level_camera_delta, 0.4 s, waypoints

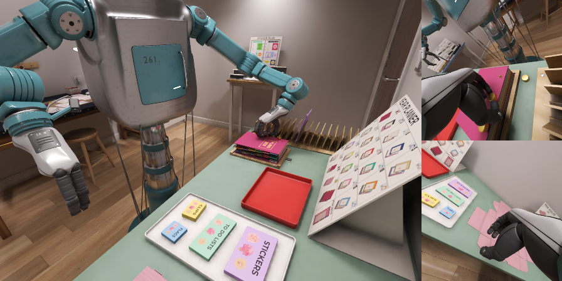R -258 264 305, 0 100 0, 72 0 -69, 33, tips 15 23 124, 21 71 125, 4 71 125. L 222 377 791, 0 100 -1, 95 0 30, 10, tips 17 -29 106, 18 -64 108, 6 -44 74. Base. Camera 427, -1 44 90, 100 2 0

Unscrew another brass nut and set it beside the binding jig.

R500500500500500500501t500500500i500500500m500500500 L499499500501547500495t501496500i500503500m500500499
